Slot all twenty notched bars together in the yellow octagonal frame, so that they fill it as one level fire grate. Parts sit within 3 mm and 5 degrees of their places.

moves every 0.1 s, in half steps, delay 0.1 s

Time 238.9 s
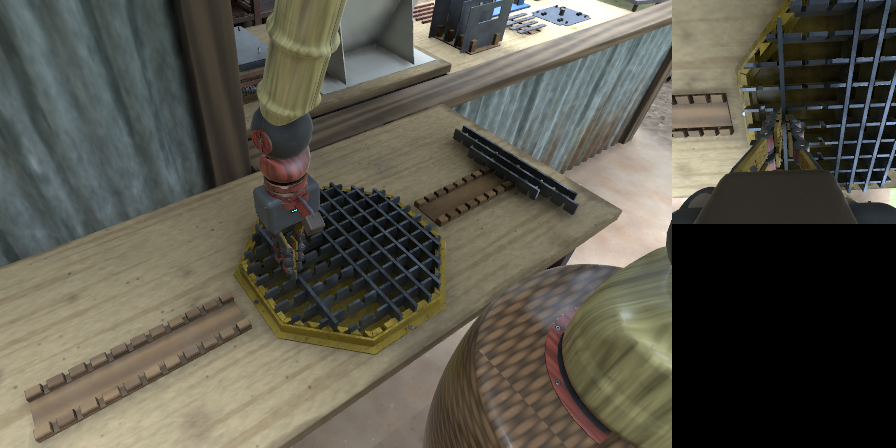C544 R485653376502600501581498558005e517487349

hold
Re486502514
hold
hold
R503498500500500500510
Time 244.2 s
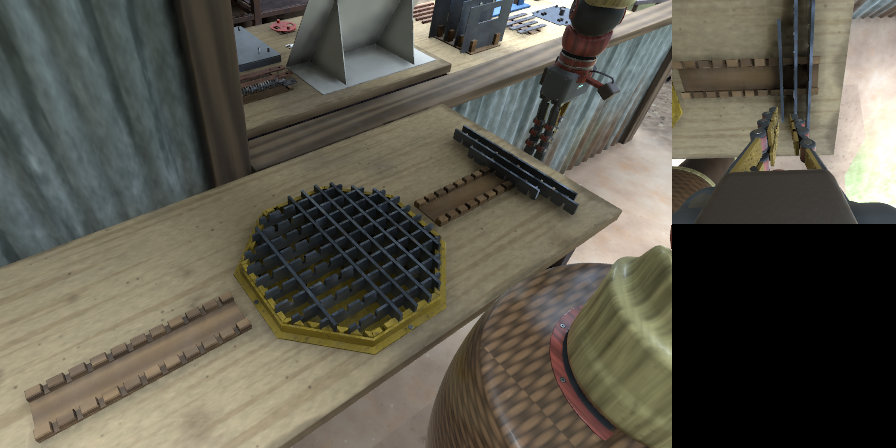C544 R617636451499600499581501559018e600488381

R523494511
R506494500
Re501502516
hold
hold
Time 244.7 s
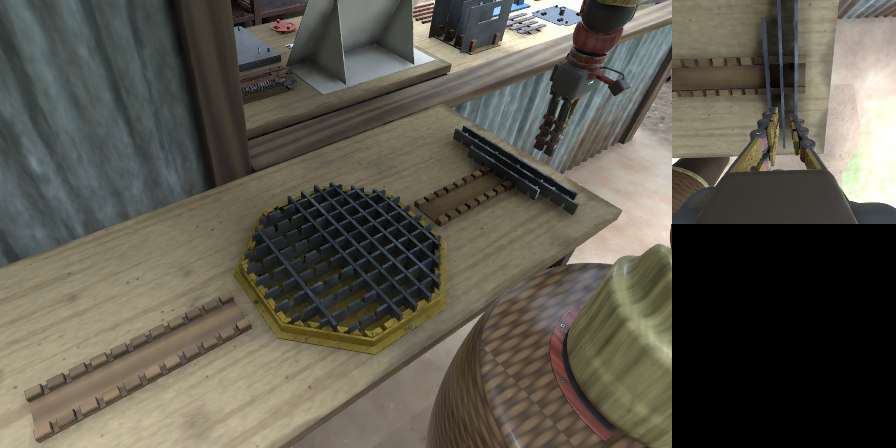C544 R620635452500600500581500559018e602489382

hold
hold
hold
hold
R496496496
R496496496
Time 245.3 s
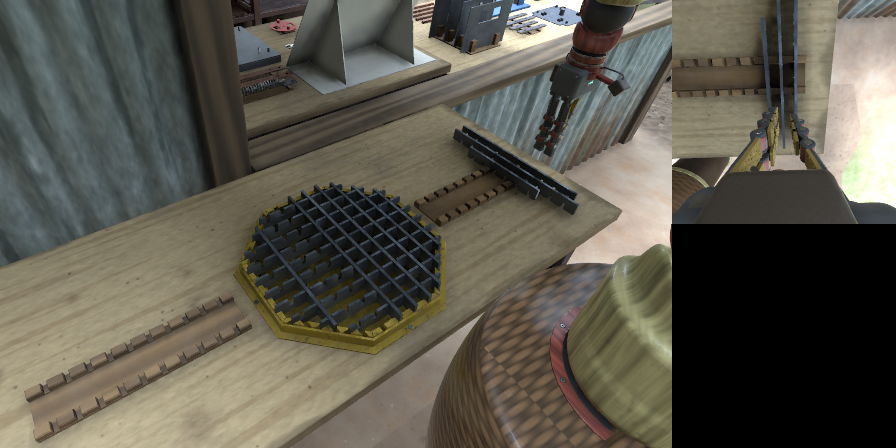C544 R620635452500600500581500559018e601489382

hold
hold
R489506511
R476520527
R462538547
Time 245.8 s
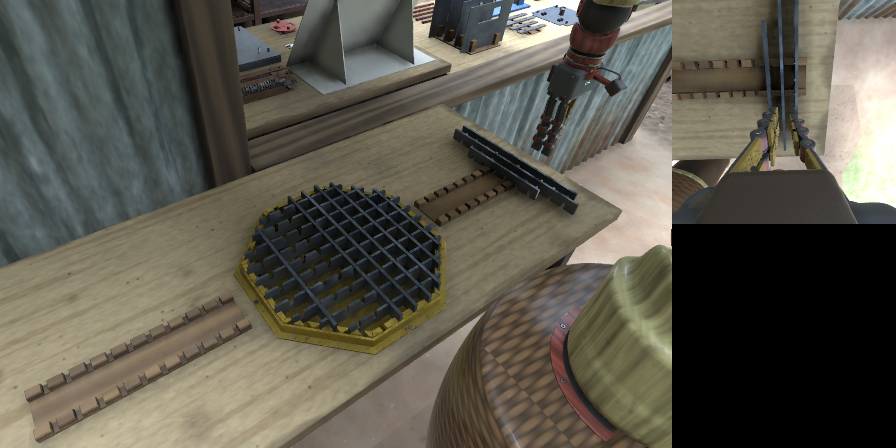C544 R617637455500600500581500559018e600491385

R458550557
R462562550
R475566531501502501500
R487556513
R496538501
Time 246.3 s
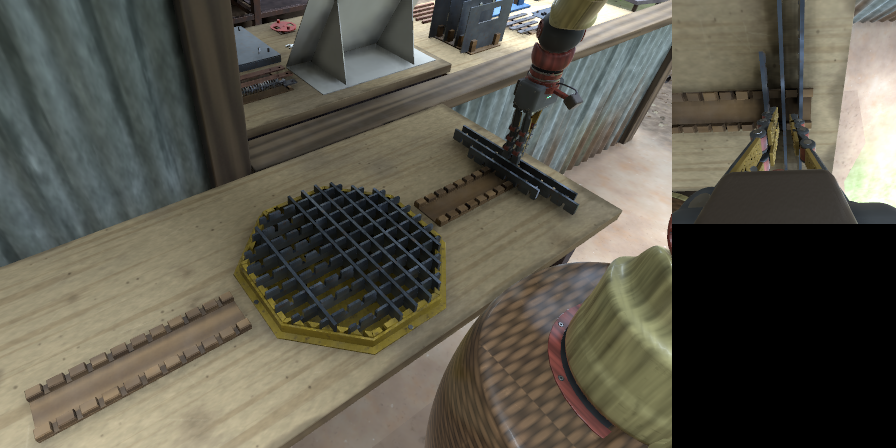C544 R609653466500600499581501558018e597506395

R499518496
R500504494
hold
R500496497500500500482
hold
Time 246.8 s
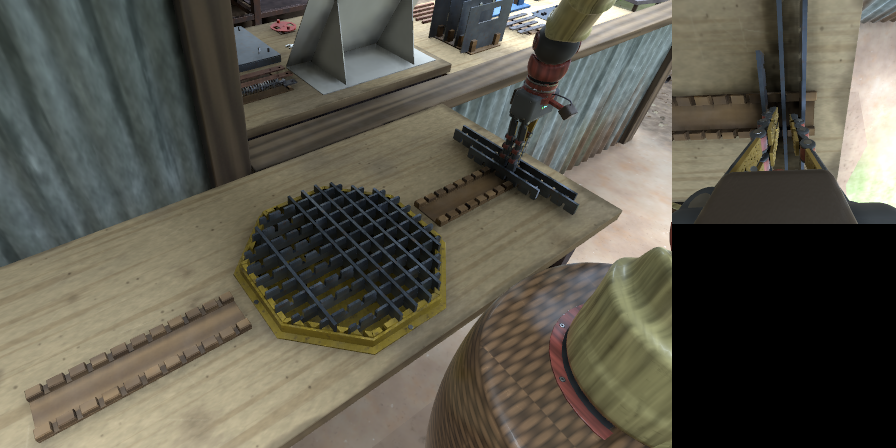C544 R609656466500600500581500558018e597508395

hold
hold
R500496497
hold
hold
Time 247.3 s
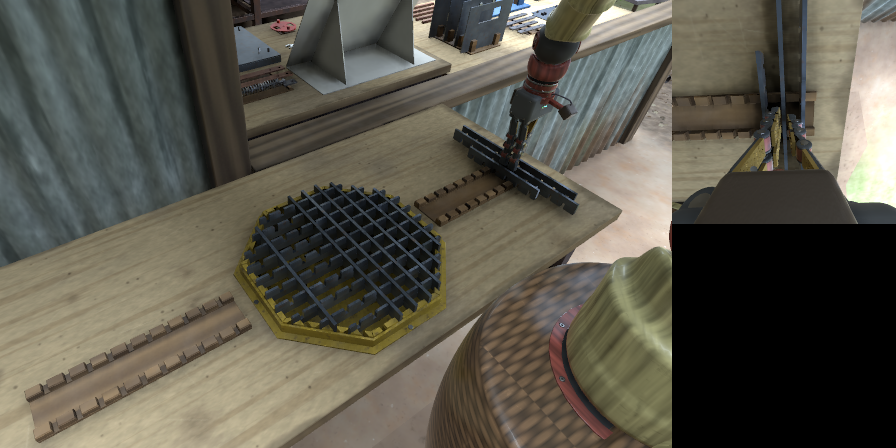C544 R609656466500600499581501558006e597508395

hold
hold
hold
hold
hold
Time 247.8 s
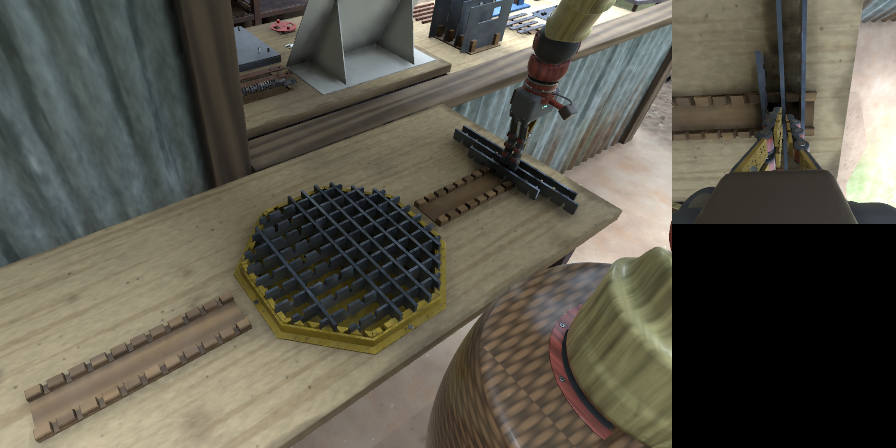C544 R609656466500600499581501558005e597508395

R500478497
R499456496
R494424494
R484406487
R459416468
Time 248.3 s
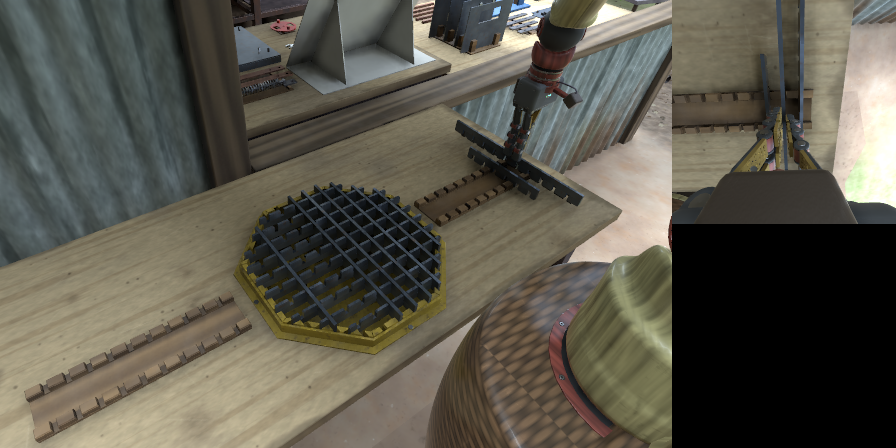C544 R608644465500600500581500558005e596499391

R433440451
R415466438
R409478438
R408490434
R411492434
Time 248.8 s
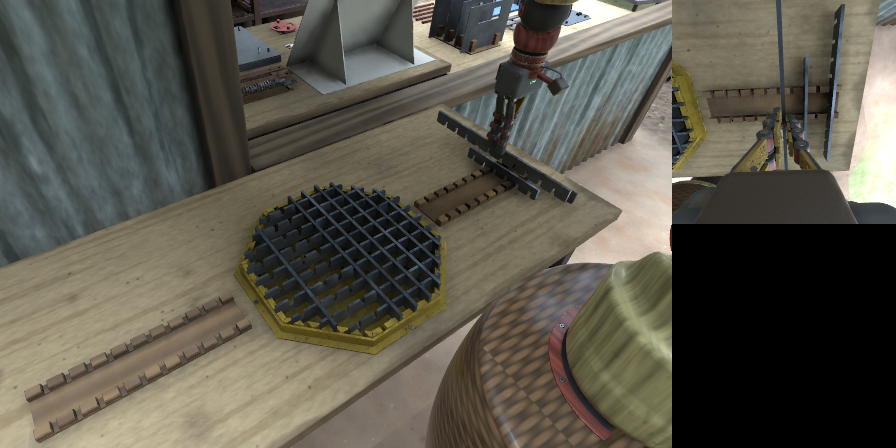C544 R588636451500600500581500558005e584486382

R412494432
R411494434501500501500
R409496432
R409494432
R411494434
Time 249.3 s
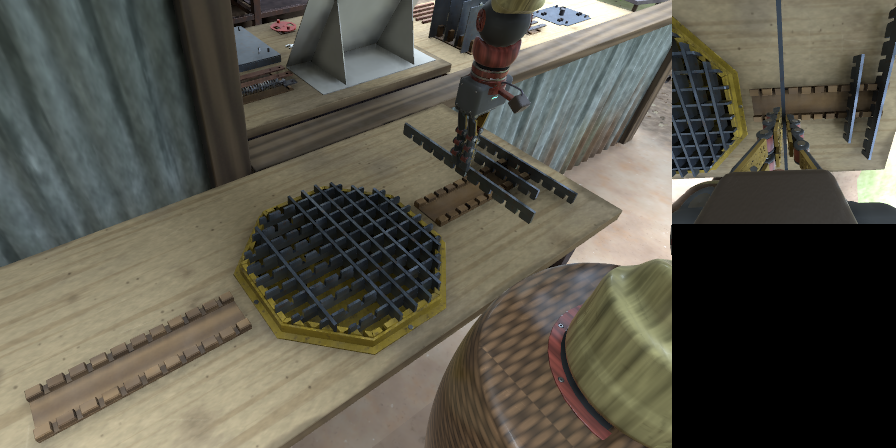C544 R565636434500600501582499558005e571479374

R409494435
R409494435
R409496432
R409494435501498501500
R411496434
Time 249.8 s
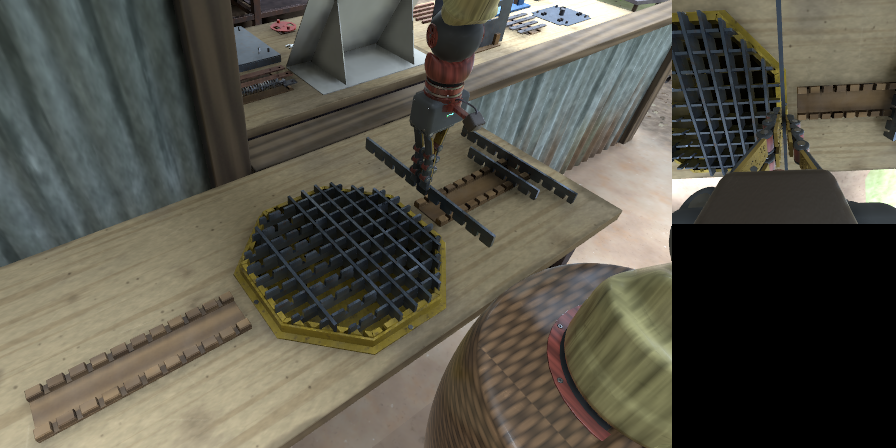C544 R542636417501600502581499558005e558475366

R411494434
R411494434
R409494435
R411496437
R412498435
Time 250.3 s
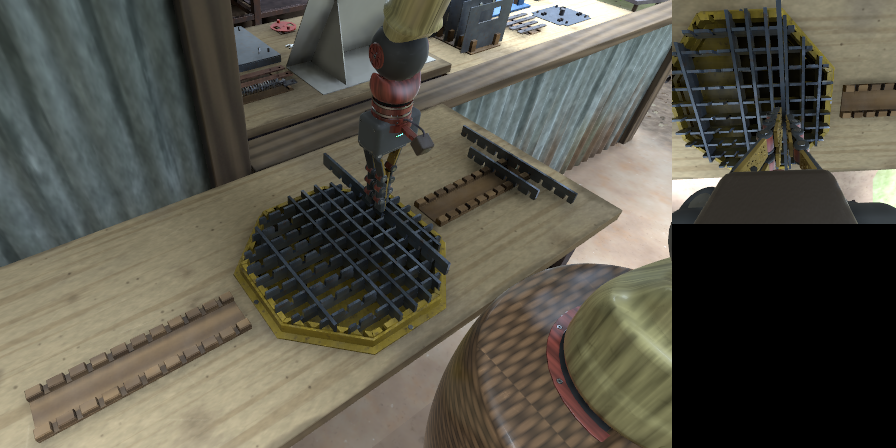C544 R519636401501600502581498558005e544473357

R412500435500500503500
R416506439
R425516445
R449524461
R473528479
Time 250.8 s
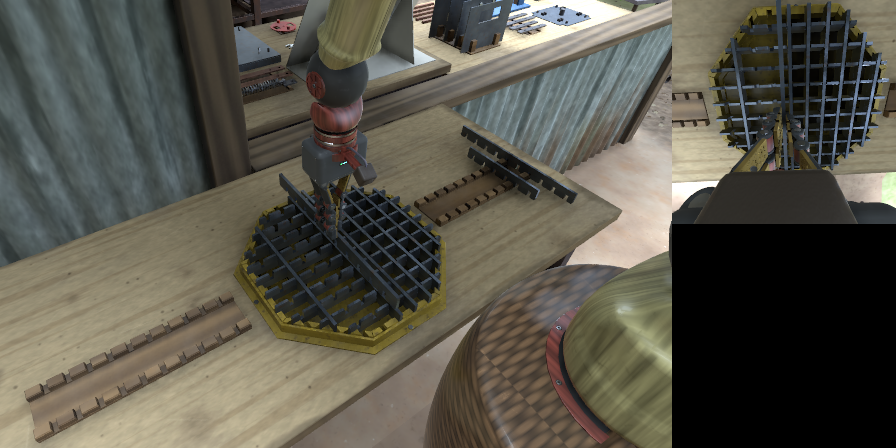C544 R500640386501600503581498558005e531476351

R491518494
hold
R504494499500500500500
hold
hold
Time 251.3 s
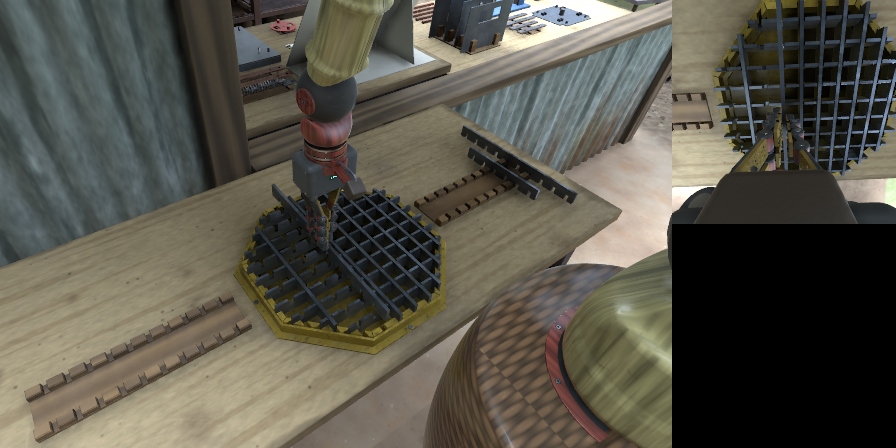C544 R498643386500600502581499558005e529478351

hold
hold
R504496501
R506496503
hold
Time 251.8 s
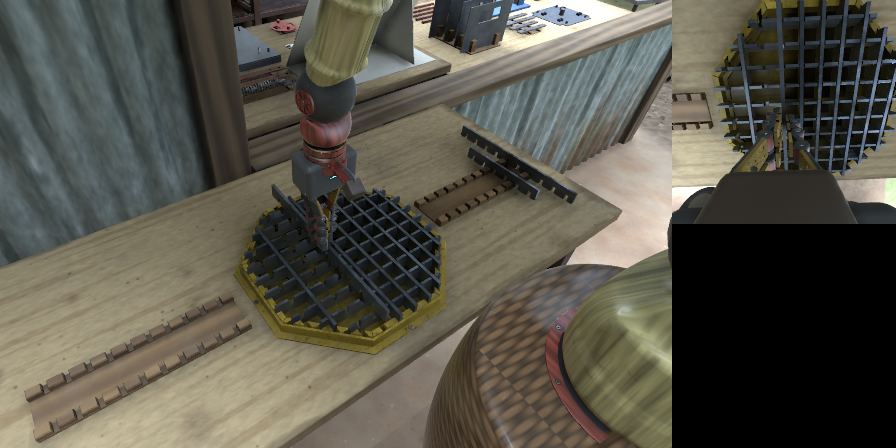C544 R499643386500600502581499558005e529478352

hold
hold
R503498500
R503504500
R503512500
R503514500
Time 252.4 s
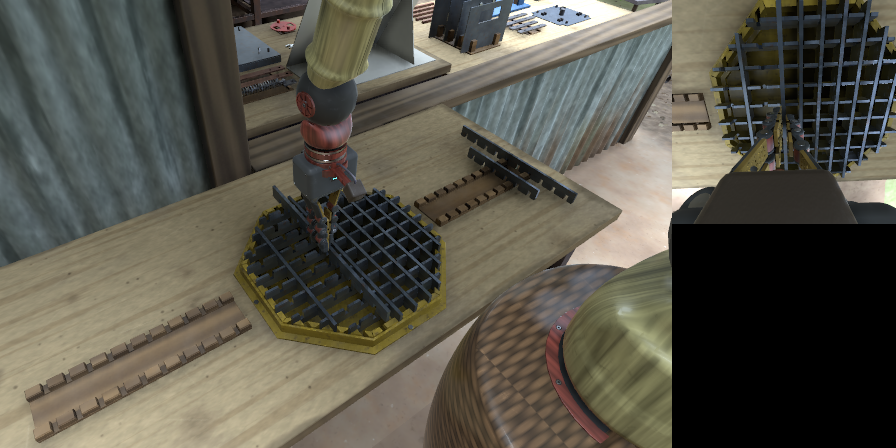C544 R499645386500600502581499558005e528480353

R503514500
R503514500
R503512500
R503508500
R503504497
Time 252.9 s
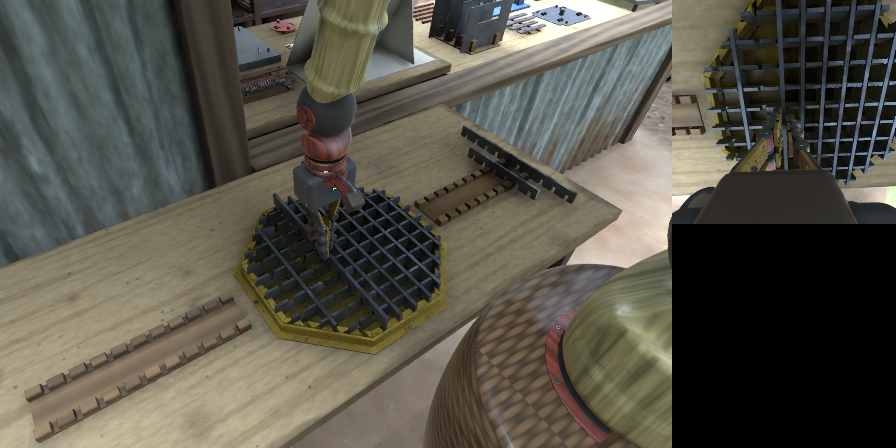C544 R499650386500600502581499558005e526483355

R504502496
R504502496499500499500
R504504499
R503504500497500497500
hold
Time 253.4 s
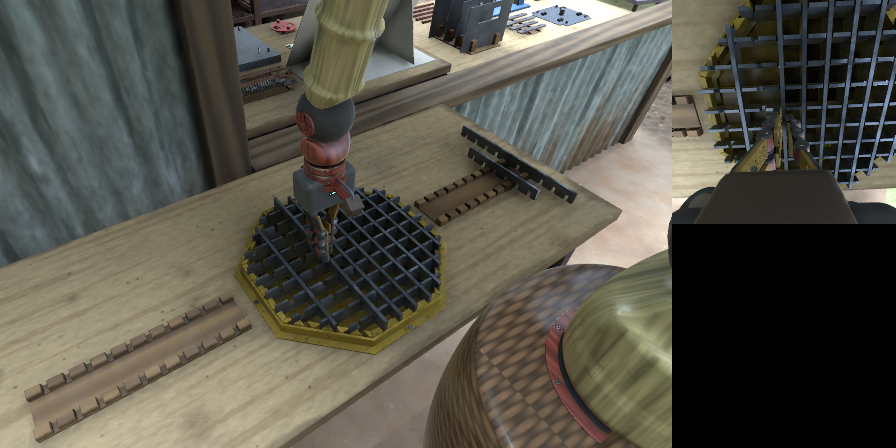C544 R499652386501600501581498558005e525485356

R503496500
R503494500
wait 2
R503496500500500500510
R503496500500500500507
hold
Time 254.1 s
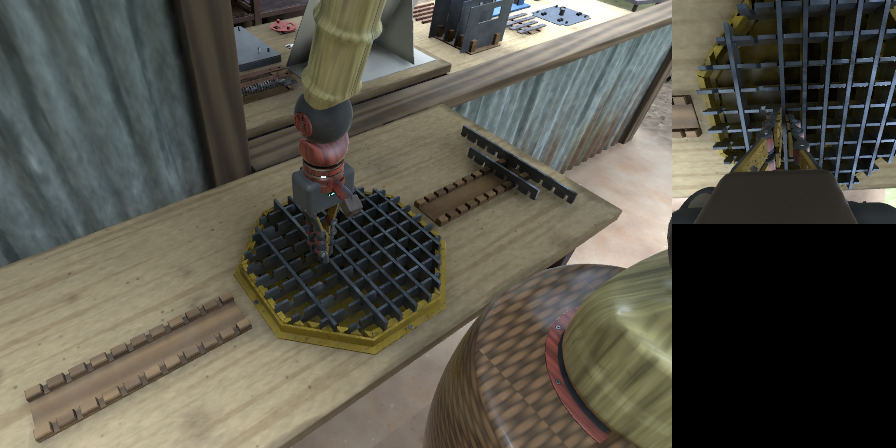C544 R499653386502600500581498558005e525486357

hold
hold
hold
hold
hold
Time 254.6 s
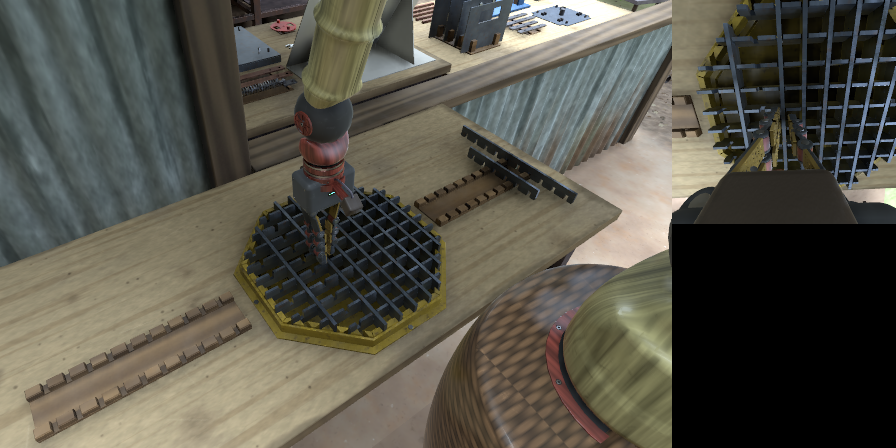C544 R499652386502600500581498558013e525486357

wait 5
R504496499
hold
hold
hold
R507476501500500500505
R514456508
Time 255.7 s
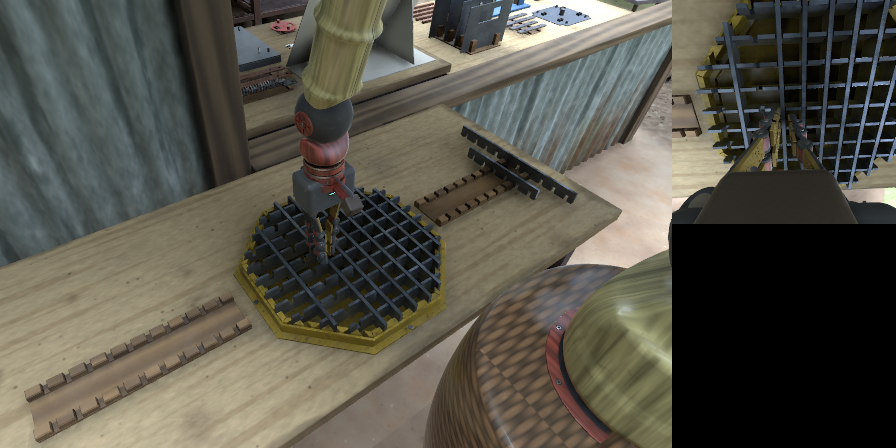C544 R499651386502600500581498558013e526485356

R538444527
R565448542
R585460556
R589472563
R594486562
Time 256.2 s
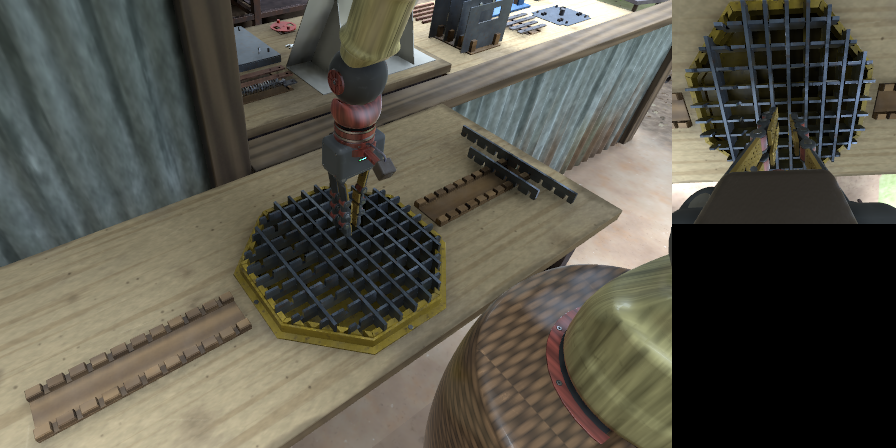C544 R515640397501600500581499558018e540477358

R592490563500500500500
R595492563
R594492565
R594492565
R594492565
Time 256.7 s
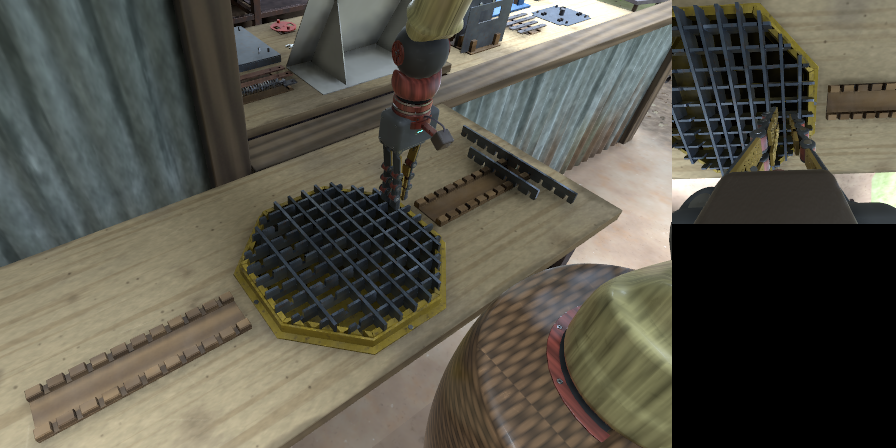C544 R538639414500600499581500558018e555477366

R595492563
R594492565
R594494565
R592494563
R592492563
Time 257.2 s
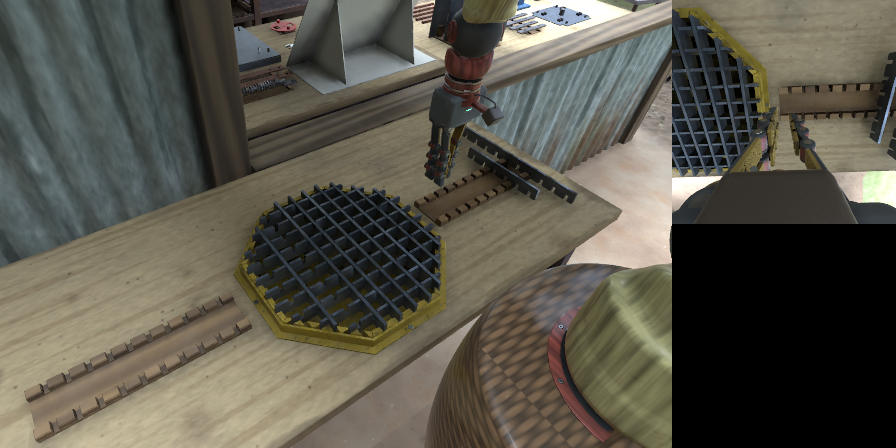C544 R561637431500600499581500558018e569480374

R592492563
R592492563
R591492562
R589492561
R589492561501498499500
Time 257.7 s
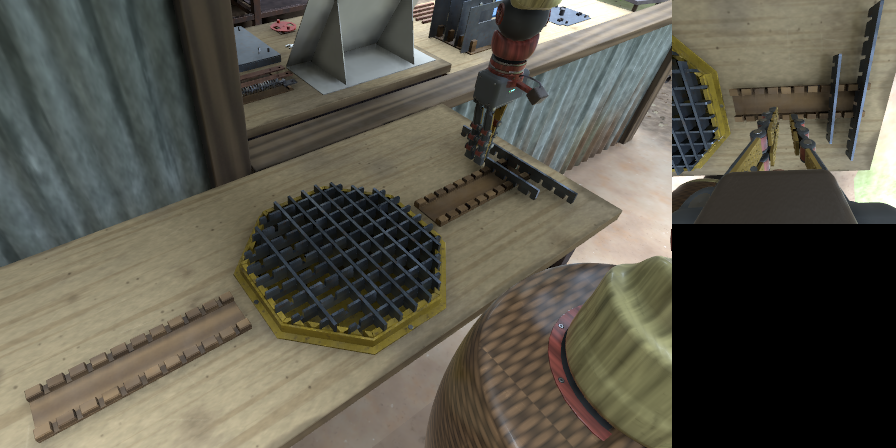C544 R585636448500600499581501558018e583486381

R586492561
R581492555
R562492542
R544494527
R521494513
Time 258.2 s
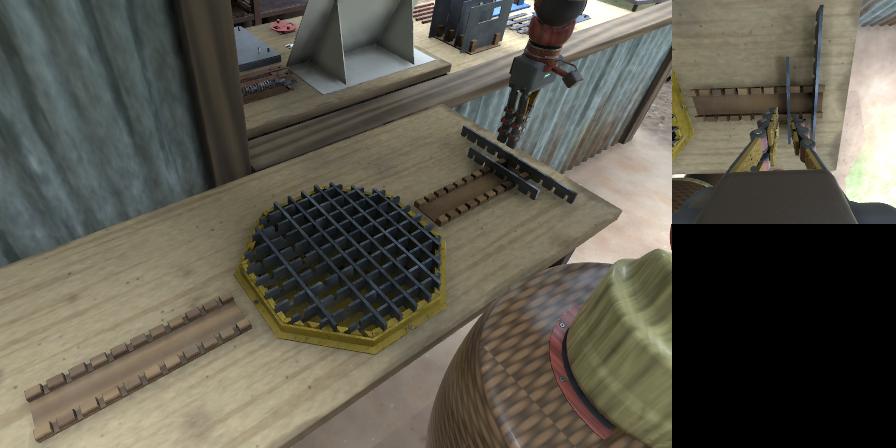C544 R603636461500600499581501559018e592492386

hold
Re500502517
hold
hold
hold
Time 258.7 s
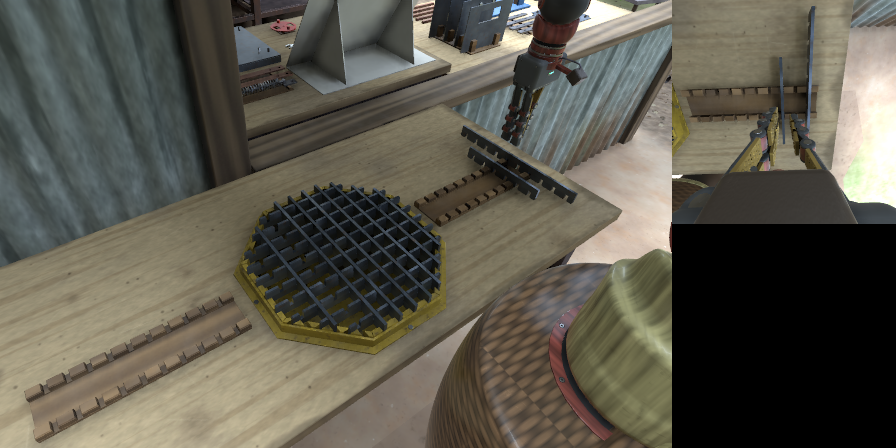C544 R604635461500600500581500559018e593492387

hold
hold
R497496494
R494496494
hold
hold
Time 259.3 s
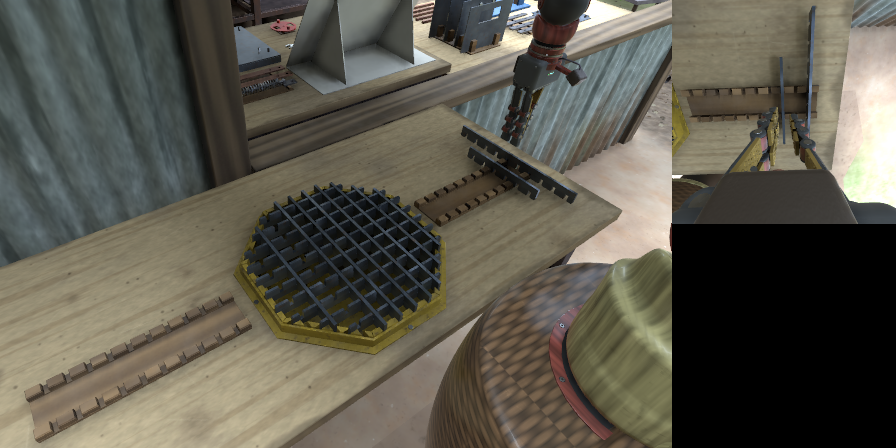C544 R603635461500600500581500559018e592492386

hold
R500510497
R500528497
R499552496
R499564499500502500500
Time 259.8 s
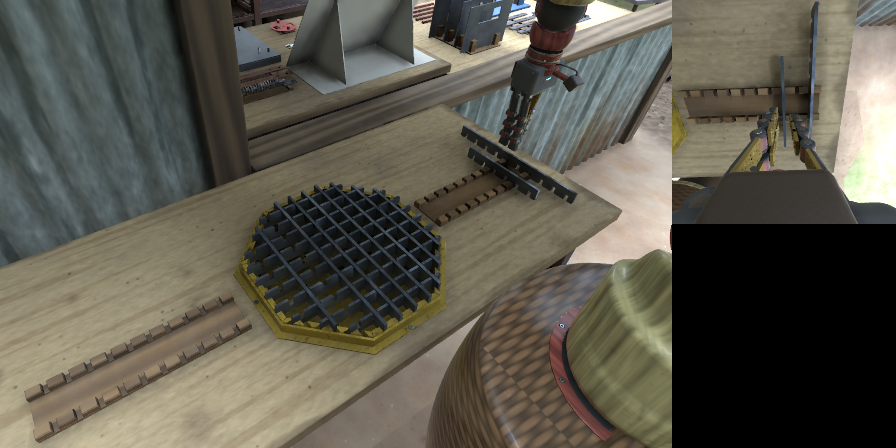C544 R603641461500600500581500559018e593495389

R497566497
R499558499500500500500
R499542499
R499528496
R500510497
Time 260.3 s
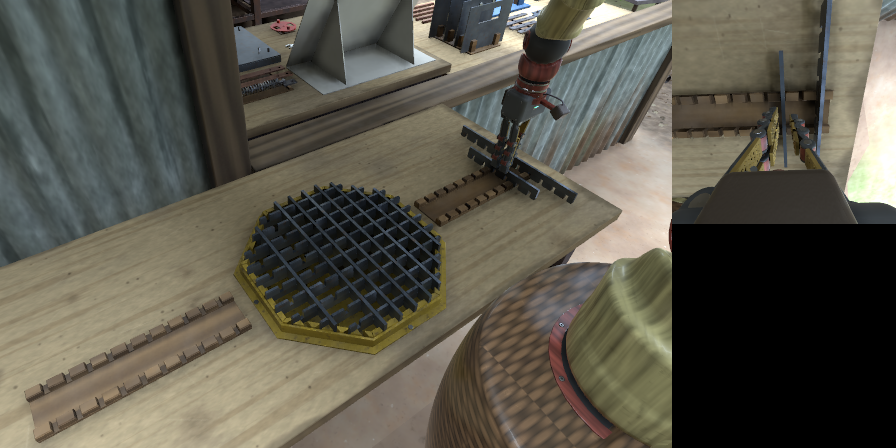C544 R603655461500600499581501558018e593505394

hold
hold
R500496497500500500482
hold
hold
hold
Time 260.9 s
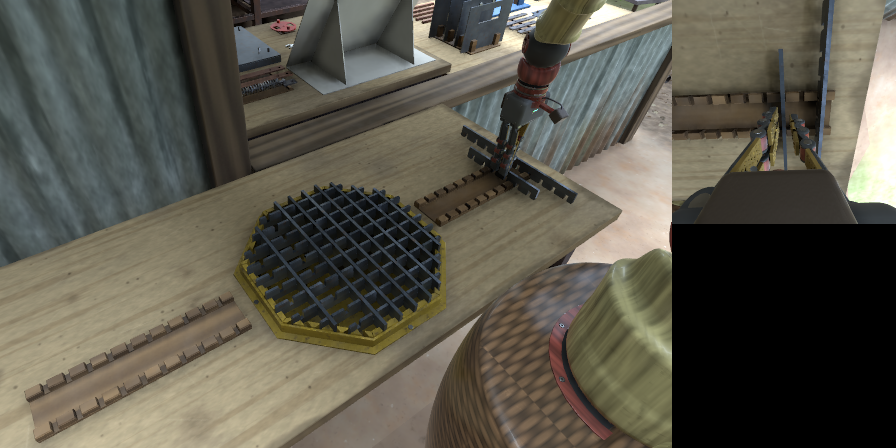C544 R603656461500600499581501558017e594506394

hold
hold
hold
hold
hold
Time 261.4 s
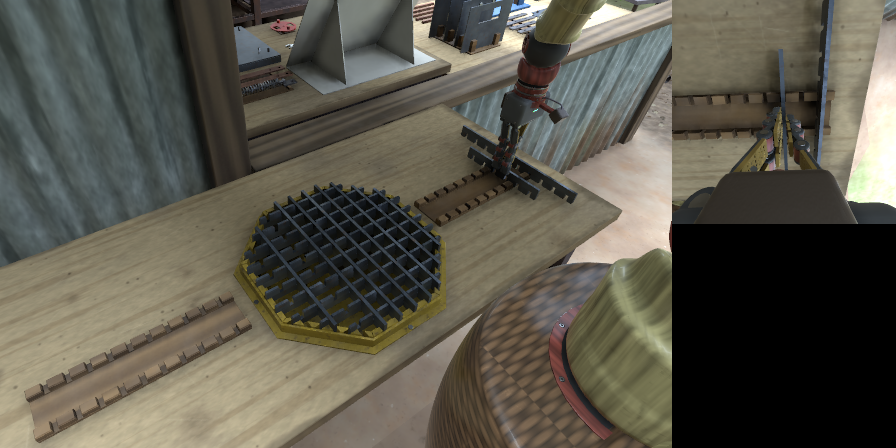C544 R603656461500600499581501558005e594506394

hold
hold
hold
R497476497
R497452497
R493422493
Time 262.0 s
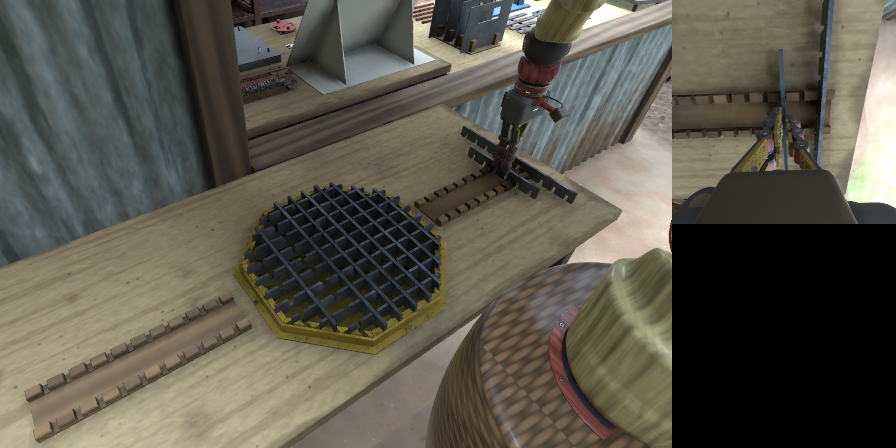C544 R603652462500600499581500558005e593503393

R480410480
R453420465
R426444446500500500500
R411470434
R406484432
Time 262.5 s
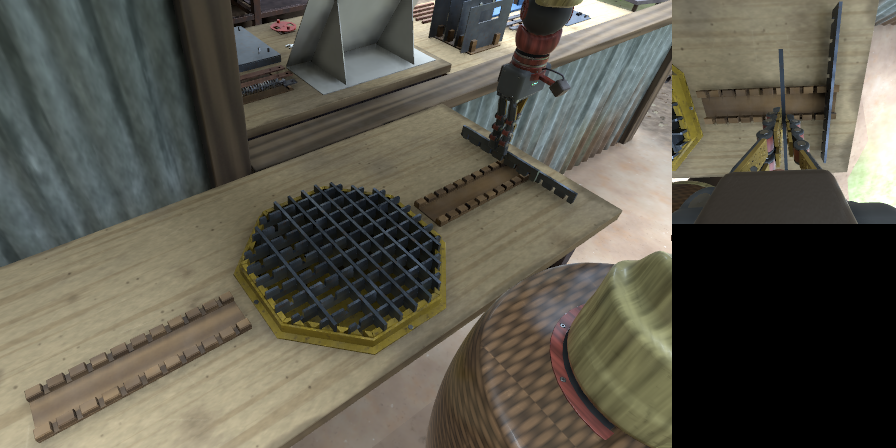C544 R590637452501600500581499558005e585487383

R406492432
R408496431
R408496431
R408496431501500501500
R406494432
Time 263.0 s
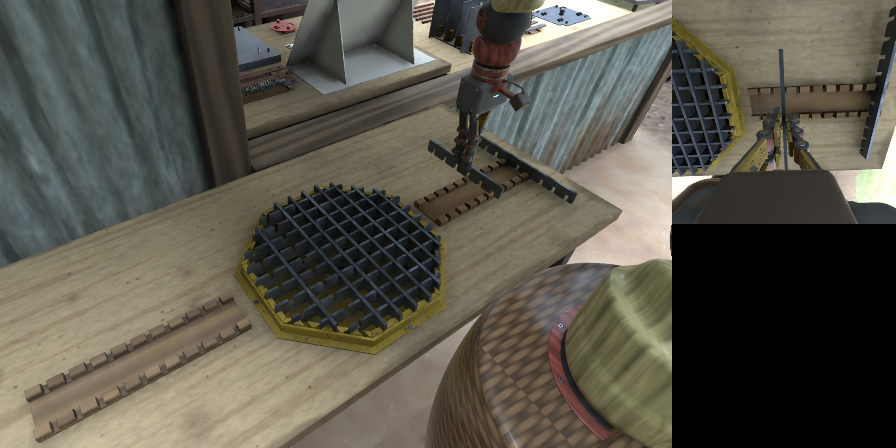C544 R566636435501600500581499558005e572480375

R408494431
R406496432
R406498432
R405496431
R405496431
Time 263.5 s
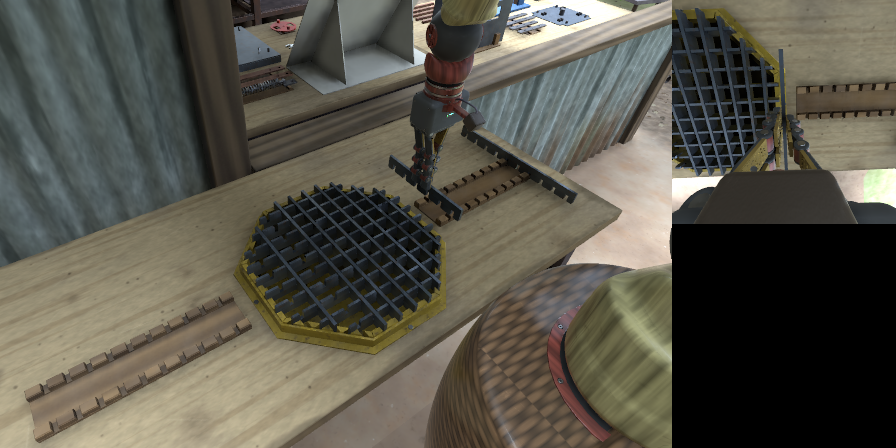C544 R543636417501600501581499558005e558476366

R406496432
R408498431500500503500
R408496434
R408496431
R406496432
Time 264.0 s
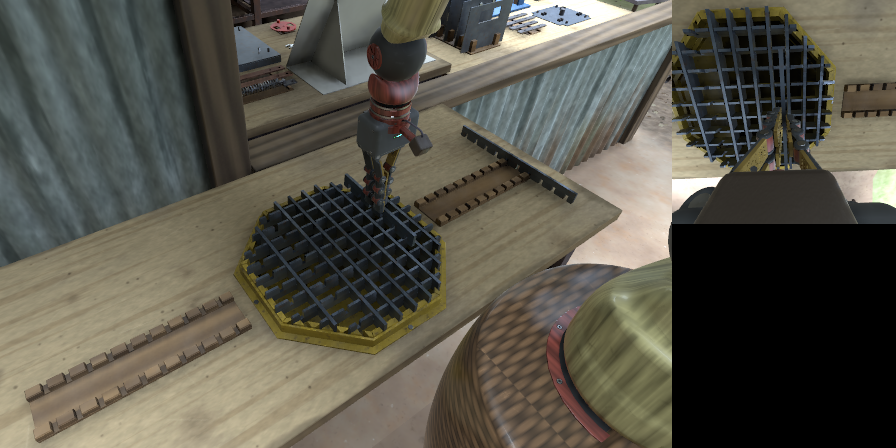C544 R519636400501600502581498558005e544474357

R408494434
R408496434
R408496434
R409498432
R411500434
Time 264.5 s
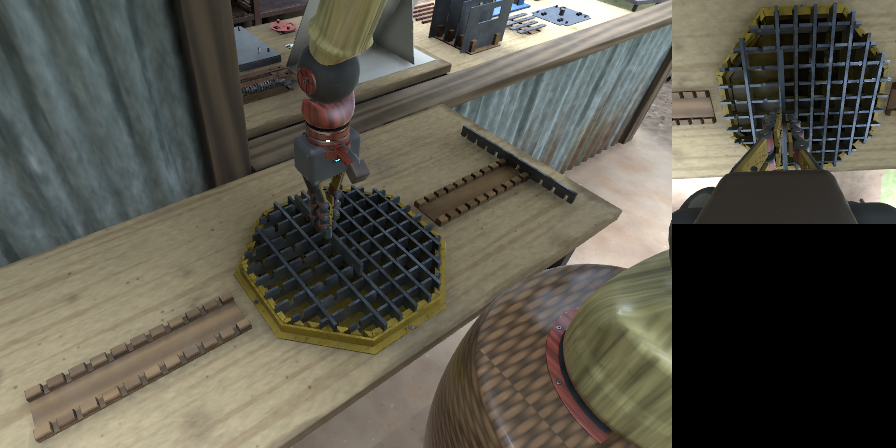C544 R495636383501600502581498558005e530474347

R414508437
R421518444
R445530462
R470532479
R491520492
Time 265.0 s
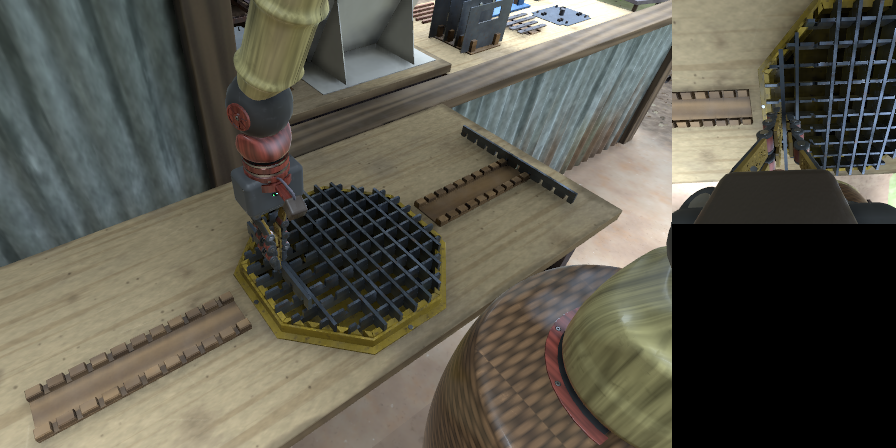C544 R478643371501600501581498558005e518480342

R501504499501500501500
hold
hold
R501504501
R503514503499500499500
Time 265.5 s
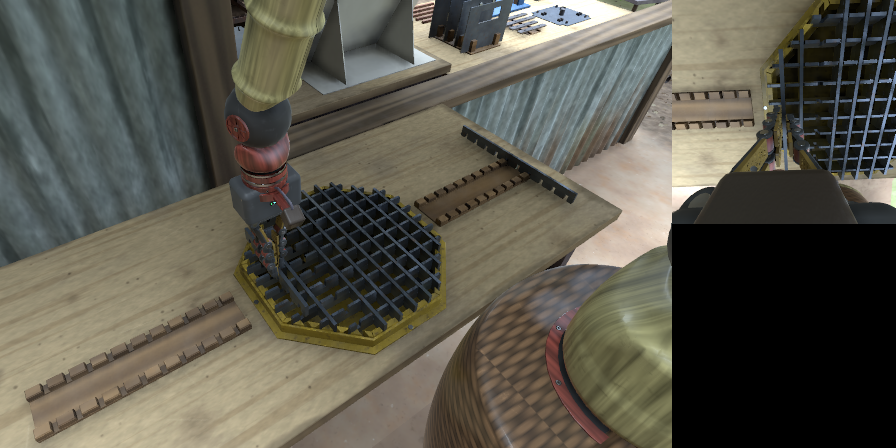C544 R478644371501600502581498558005e517481342

R503522503
R503522503
R504520499
R504516499
R499508496
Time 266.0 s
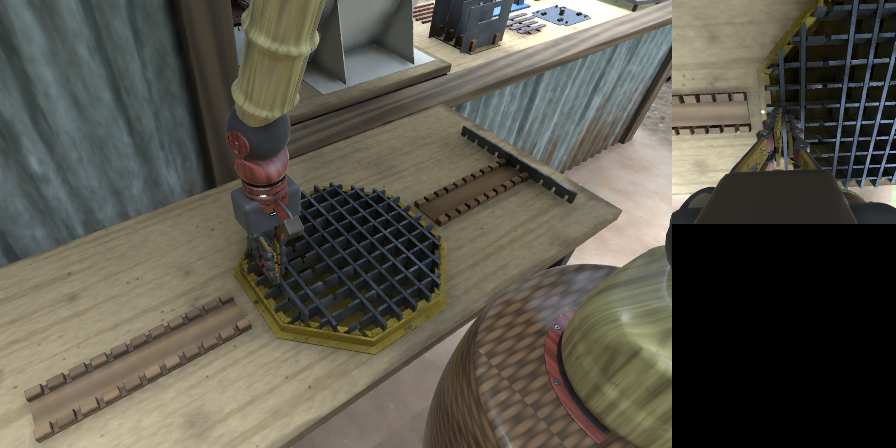C544 R478651371501600501581498558005e514486344

R497502494501500501500
R507496499
R514498503
R510500501
R503502497499500499500
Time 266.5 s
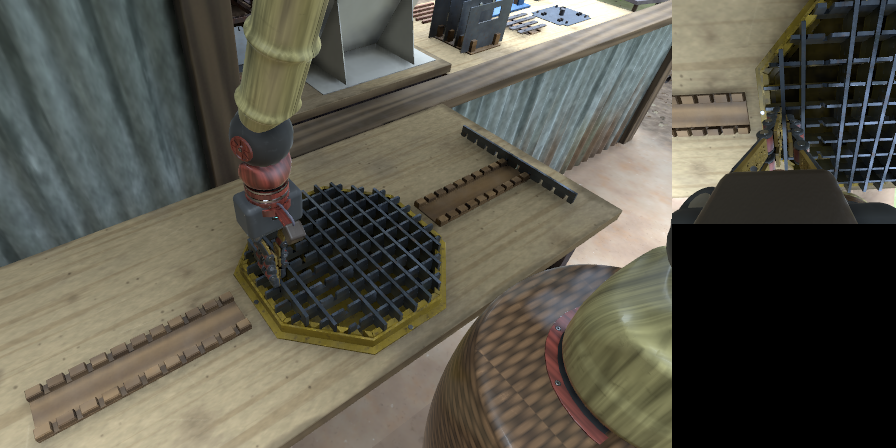C544 R478651371500600502582499558005e514486345

R500502497
R500500500497500497500
hold
hold
hold
